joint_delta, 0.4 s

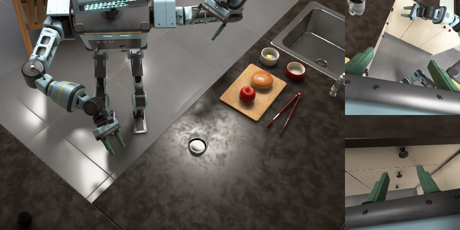R joints 120 21 -92 82 -128 43 25, 716 -1 159, 67 42 -61, 68 -68 28, 56. L joints 75 92 18 109 -47 94 7, 348 385 487, 48 -59 -65, -62 -75 23, 110. Torso joints 288. Camera 1590 80 1616, -58 10 -81, 10 99 5

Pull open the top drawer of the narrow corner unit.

R488428484365541446442492 L501496500501497502502500 T501
